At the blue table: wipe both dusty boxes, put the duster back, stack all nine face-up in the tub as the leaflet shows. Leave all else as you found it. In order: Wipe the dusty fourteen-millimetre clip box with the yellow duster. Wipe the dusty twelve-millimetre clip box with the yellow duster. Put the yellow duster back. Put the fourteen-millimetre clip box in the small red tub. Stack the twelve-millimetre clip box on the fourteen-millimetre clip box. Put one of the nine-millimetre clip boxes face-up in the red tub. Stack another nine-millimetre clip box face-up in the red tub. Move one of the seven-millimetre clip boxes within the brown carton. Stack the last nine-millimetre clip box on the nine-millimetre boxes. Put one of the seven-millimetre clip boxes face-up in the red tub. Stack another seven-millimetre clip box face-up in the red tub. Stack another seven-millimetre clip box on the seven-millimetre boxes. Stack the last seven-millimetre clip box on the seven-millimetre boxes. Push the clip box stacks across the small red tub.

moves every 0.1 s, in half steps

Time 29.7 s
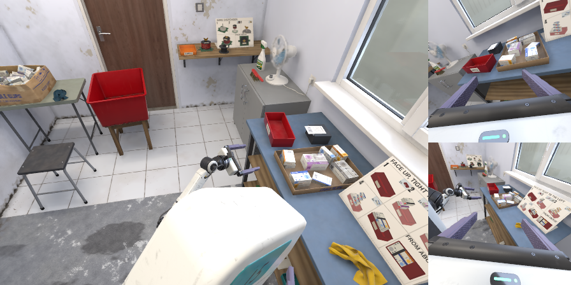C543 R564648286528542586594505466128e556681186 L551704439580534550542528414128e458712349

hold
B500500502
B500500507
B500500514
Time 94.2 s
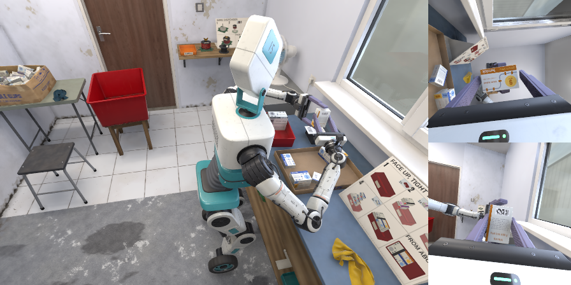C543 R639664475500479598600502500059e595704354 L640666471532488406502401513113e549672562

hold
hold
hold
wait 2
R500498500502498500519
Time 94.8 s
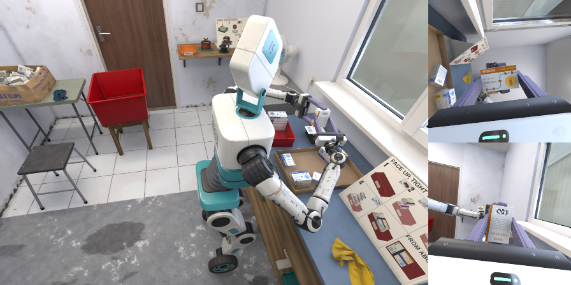C543 R639664475500479598600502500059e595704354 L640666471532488406502401513093e549672562

hold
R500498500500500500500
hold
hold
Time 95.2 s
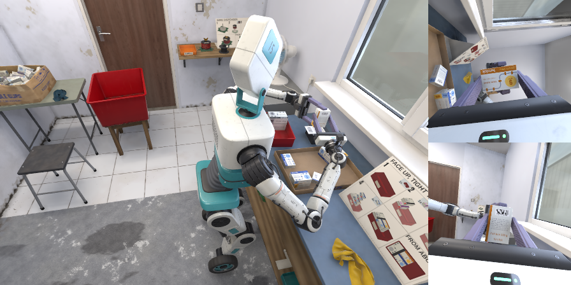C543 R639663475500479598600502500076e596703354 L640666471532488406502401513093e549672562

R500502500
R500504494 L500498502
R499504482 L500496506
R500508466 L501496514502500500500
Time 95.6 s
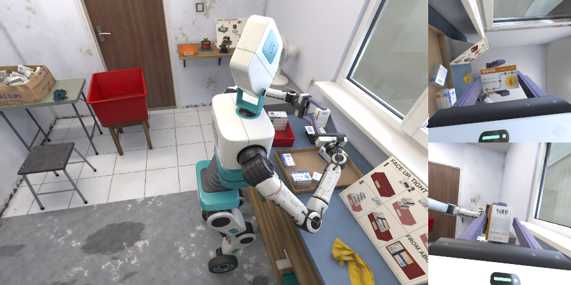C543 R639664474500479598600502501078e595704353 L640666471532488406502401513093e549672562

R504514450498502502500 L499498524504500500500
R510522453494506504504 L495506528510500500500
R519528473488512509500 L491516526520500501500
R526534495483518513506 L489524527528500501500
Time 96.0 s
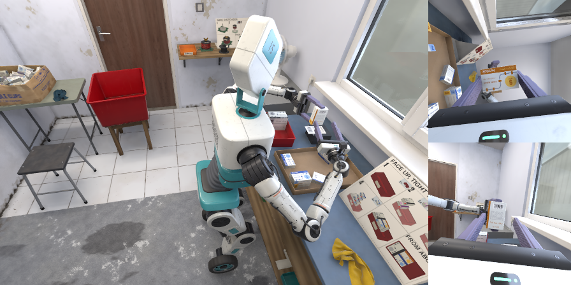C543 R642669465506484599600505495082e592703344 L639667477532497405502400504093e546668564

R530536507479522515500 L485532527532502500500
R530534509479522515503 L485532527532502500500
R528532509481522513500e544404460 L487530525532500500500
R524530505483518513500e546390468 L489528523530500499500
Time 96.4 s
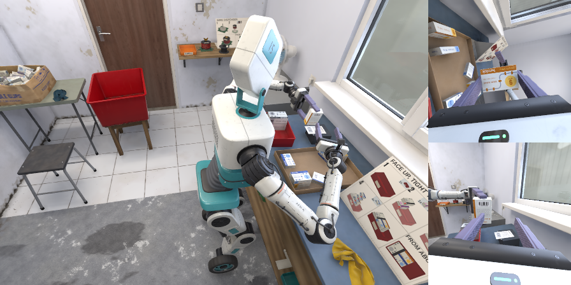C543 R648676467523501597596514477087e599688335 L636674483531520407502402479093e543662566

R514524503487512511500e523444489 L489522519524500499500
R516522503487512511500e502508510 L491518516520500501500
R518522503487514511500e497532520 L493518514518500501500
R522522501487516511505e497530522 L493518516520500499500
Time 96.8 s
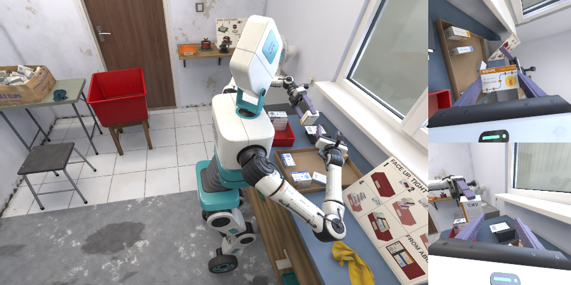C543 R652681467532513594592518466087e601684336 L634679487531536412502407463093e541659567

R526528505485518513500 L489524523526500499500
R530536507481522515507 L485530529532500500500
R532540506479526515500 L485532531534500500500
R532538504477526515503 L485532531536502500500
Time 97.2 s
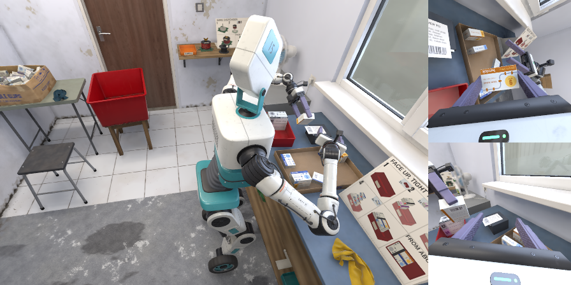C543 R658689469544530585583522449094e602690344 L631685493531555423502418442093e539655567

R530536503477524515500 L484532533536502500500
R530536503479524515500 L486532533536500500500
R528538505479524517500 L486532533536500500500
R528538505477524517505 L486530533536500500500
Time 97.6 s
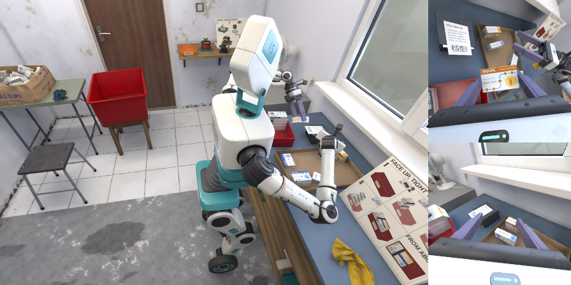C543 R665697469554549569569521431097e606690356 L628693500531575441501438422093e538653568

R526538505477524515500 L486530535536500500500
R526536503479524515500 L486530535534500500500
R526536503479524517500 L486528535534500500500
R526536503477524517505 L486526535536500500500
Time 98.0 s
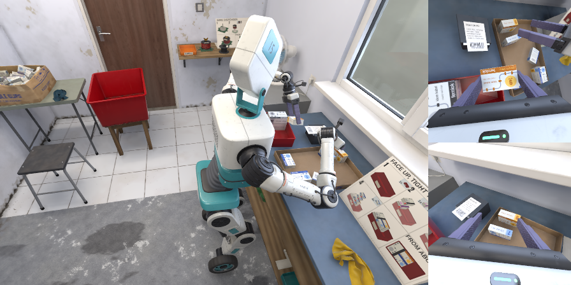C543 R671705470557566549553516416102e611686370 L625699508531588464502461408093e539652568

R524534501477524515500 L484526535536500500500
R524534501479524515500 L484528535536500500500e510492500
R522534501479522515500 L486526535534500500500e512492497
R520530501481520513500 L487522531530502501500e512496497
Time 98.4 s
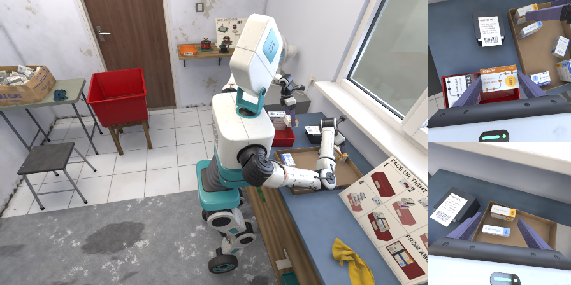C543 R677713471555579526535506407107e612678386 L622706516531594489502488401093e540651567

R514522501486516509500 L491514522522502501500
R508512502492510506500e501478528 L495506514514500499500
R504504500496504502500
hold
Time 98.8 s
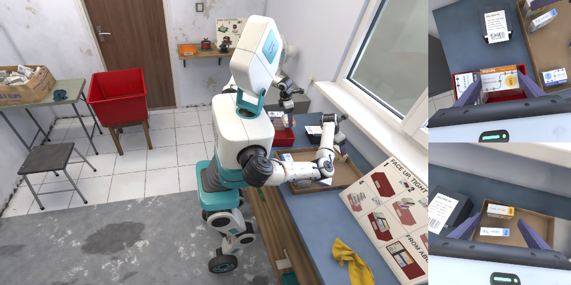C543 R679717471552584515527500404107e612674394 L620708519531595500501500400093e542651567

L500500500
hold
hold
hold
R502504500 L498502500
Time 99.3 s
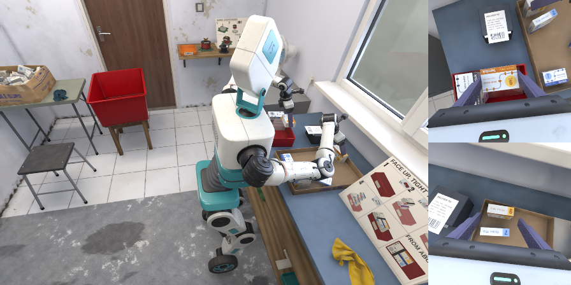C543 R679716471553584515527500404107e612674394 L620708519531595500501500400093e542651567

R504508500 L498506500
R506514500 L498514498
R510520502 L498522498
R512522501 L500532500
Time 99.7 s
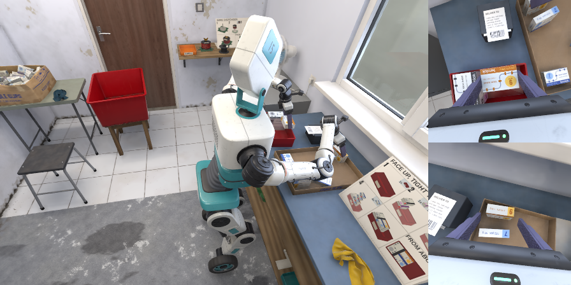C543 R681719471553584515527500404107e612674394 L620711519531595500501500400093e541652567

R512522503e500494506 L500540502502498500500e502502500
R512524503e502490508 L500546500
R514522503e501494512 L500550500500500500500
R512518503 L500558500
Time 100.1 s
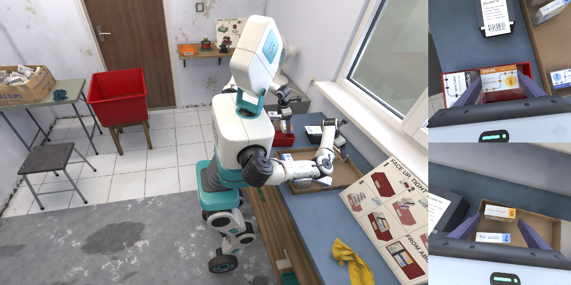C543 R684725471553584515527500404107e611673396 L620722519531595501502501400093e542654567

R510516504500500500500 L500558500
R508514502 L498554500
R506512502 L500548500
R504510502 L500536500
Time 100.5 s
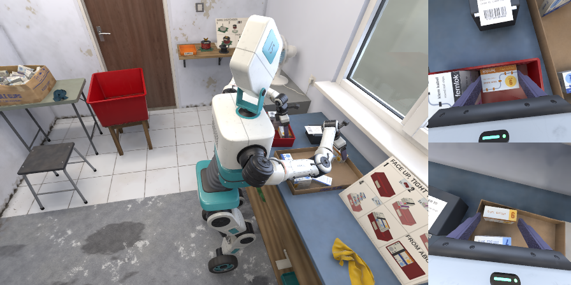C543 R685728472553584515527500404107e611674398 L620734519531595501502500400093e543658566

R506508502 L498526500
R504506502 L500516500
L500508500
R502502500
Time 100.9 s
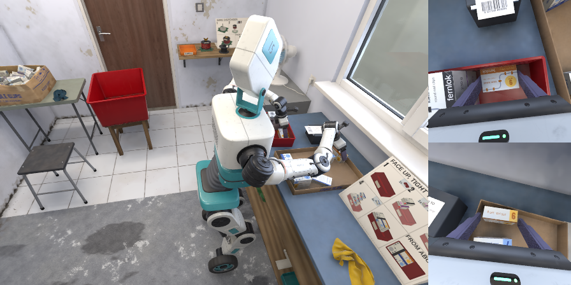C543 R686729472553584515527500404107e610674399 L620738519531595501502500400093e543659566

hold
hold
hold
R500498500500500500476 L500502500500500502510
L500502500500500502509
